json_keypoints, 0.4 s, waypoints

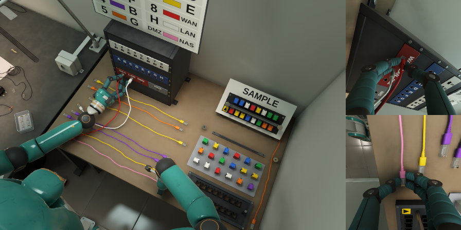R 378 -289 17, -1 0 -100, 100 5 -1, 7, tips 0 -13 145, 12 11 146, -12 11 146. L 678 90 111, 99 -11 11, -4 51 86, 11, tips 0 6 144, 12 -12 143, -12 -33 147. Base. Camera 159 -394 1171, 40 17 -90, 46 -89 3
{"right": {"points": [379.4, -289.6, 136.6, 365.0, -290.1, 16.7, 391.9, -288.7, 16.5], "thumb": [0.0, -12.9, 145.4], "index": [11.5, 11.5, 146.3], "middle": [-11.5, 11.0, 146.3]}, "left": {"points": [559.6, 103.6, 97.8, 677.7, 98.3, 124.0, 678.8, 82.2, 97.1], "thumb": [0.0, 5.8, 144.4], "index": [11.5, -12.4, 142.6], "middle": [-11.5, -32.9, 146.7]}, "base": [0.0, 0.0, 0.000]}

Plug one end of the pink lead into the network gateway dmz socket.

{"right": {"points": [381.0, -289.8, 134.6, 370.1, -290.0, 14.6, 390.1, -289.0, 14.5], "thumb": [0.0, -3.3, 141.7], "index": [11.5, 4.1, 143.4], "middle": [-11.5, 4.0, 143.5]}, "left": {"points": [568.6, 106.3, 99.4, 686.8, 98.4, 121.2, 687.6, 88.2, 104.0], "thumb": [0.0, -9.4, 136.6], "index": [11.5, 10.7, 131.3], "middle": [-11.5, -33.0, 146.6]}, "base": [-0.1, 0.0, 0.000]}
